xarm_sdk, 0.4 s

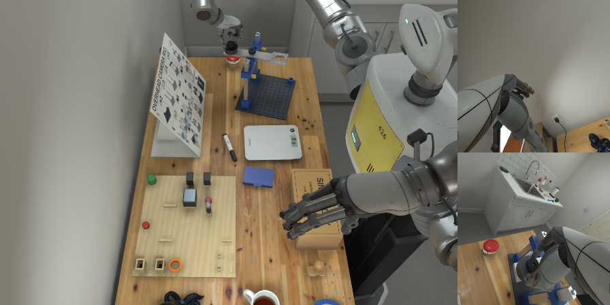R 371 -698 250, -3 2 -100, -93 -37 2, 20, tips 14 25 134, 16 76 135, 7 47 78, -11 44 71. L 385 287 659, 49 3 -87, -87 -1 -49, 104, tips 9 10 133, 25 -112 135, 6 -113 135, -11 -113 131. Base. Camera 571 541 1229, -9 -58 -81, -99 16 0
right.set_servo_cartesian([370.8, -698.1, 249.8, 178.7, 1.9, -68.0])
right.set_gripper_position(166)
right.move_thumb(14.4, 25.3, 133.8)
right.move_index(16.3, 76.4, 135.1)
right.move_middle(6.8, 47.0, 77.7)
right.move_ring(-10.7, 43.5, 70.8)
left.set_servo_cartesian([384.9, 286.5, 658.8, -150.7, 1.4, -88.4])
left.set_gripper_position(850)
left.move_thumb(8.8, 10.0, 133.1)
left.move_index(24.9, -112.4, 134.8)
left.move_middle(6.5, -112.6, 135.3)
left.move_ring(-11.3, -113.2, 131.3)
base.move(0.0, 0.0, 0.0)

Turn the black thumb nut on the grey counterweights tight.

right.set_servo_cartesian([369.4, -697.0, 250.4, 180.3, 2.3, -22.5])
right.set_gripper_position(162)
right.move_thumb(13.8, 25.6, 133.8)
right.move_index(16.2, 75.9, 135.0)
right.move_middle(6.9, 46.9, 80.3)
right.move_ring(-10.7, 43.6, 70.9)
left.set_servo_cartesian([384.2, 286.7, 659.0, -150.7, 1.3, -88.4])
